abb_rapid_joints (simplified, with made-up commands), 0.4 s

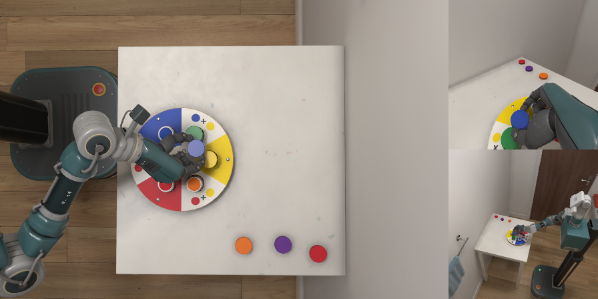R joints 13 35 -41 125 -13 -90 120, 503 -136 78, 55 29 -78, 48 -88 0, 20, tips 15 22 124, 16 69 125, 7 45 63, -10 43 56, -22 42 51. Torso joints 695. Camera 589 -172 1052, -2 3 -100, 100 -4 -3
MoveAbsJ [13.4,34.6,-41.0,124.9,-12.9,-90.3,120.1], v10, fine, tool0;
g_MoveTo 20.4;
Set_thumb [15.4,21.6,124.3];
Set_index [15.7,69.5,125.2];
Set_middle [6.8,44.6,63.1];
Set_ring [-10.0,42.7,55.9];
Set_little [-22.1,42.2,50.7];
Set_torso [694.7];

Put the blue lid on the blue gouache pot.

MoveAbsJ [8.0,33.9,-47.4,132.3,-20.8,-94.6,122.4], v200, fine, tool0;
g_MoveTo 5.7;
Set_thumb [16.3,33.5,122.3];
Set_index [17.1,57.6,122.3];
Set_middle [6.8,44.6,63.0];
Set_ring [-10.3,42.6,56.1];
Set_little [-21.8,42.2,50.6];
